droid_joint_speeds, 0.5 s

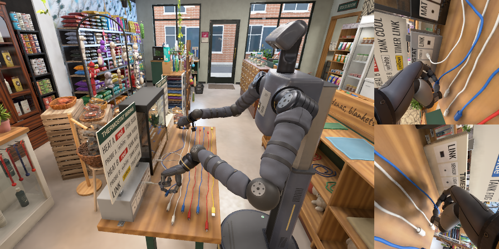R joints 21 38 -33 98 -6 -78 20, 560 -375 908, 1 -62 -79, 100 2 0, 1, tips 19 35 107, 18 57 108, 6 44 66, -10 40 60, -22 40 54. L joints 32 45 -57 108 0 -80 30, 542 303 921, 13 62 -78, -98 22 0, 1, tips 17 -35 106, 18 -58 108, 7 -45 63, -10 -43 56, -22 -42 51. Torso joints 800. Base. Camera 388 901 1526, 10 -91 -41, -99 -11 0

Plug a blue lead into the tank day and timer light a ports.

[-0.11, 0.35, -0.05, 0.29, 0.34, 0.46, -0.31, 1.00, -0.001, -0.004, 0.003, -0.001, 0.004, 0.003, 0.000, 0.002, -0.008, 0.000, 0.002, -0.005, -0.001, 0.003, -0.005, 0.00, 0.00, 0.00, 0.00, 0.00, 0.00, 0.00, 1.00, 0.000, 0.000, 0.000, 0.000, 0.000, 0.000, 0.000, 0.000, 0.000, 0.000, 0.000, 0.000, 0.000, 0.000, 0.000, 0.001, 0.000, 0.000, 0.000]
